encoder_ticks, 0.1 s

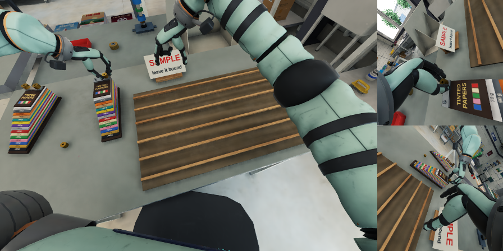R joints 98 11 -39 54 -124 103 107, 545 133 152, 0 0 -100, -16 99 0, 50, tips 13 -3 104, 12 82 105, 5 36 62. L joints 108 101 -105 104 -81 45 157, 529 386 94, 0 0 -100, -88 47 0, 15, tips 13 -26 105, 20 -53 105, 5 -53 105. Torso joints 176. Base. Head 9 49. Camera 178 14 423, 48 10 -87, 15 -99 -3
3161,2173,1604,2662,632,3217,3268,50,13,-3,104,12,82,105,5,36,62,3281,3201,857,3235,1130,2564,3833,15,13,-26,105,20,-53,105,5,-53,105,176,0,0,2048,2146,2602

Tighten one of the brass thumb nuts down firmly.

3161,2173,1604,2661,632,3217,3267,50,12,-3,104,12,81,105,5,37,62,3279,3199,859,3230,1142,2566,3815,0,15,-41,99,19,-47,103,5,-48,102,176,0,0,2048,2146,2602
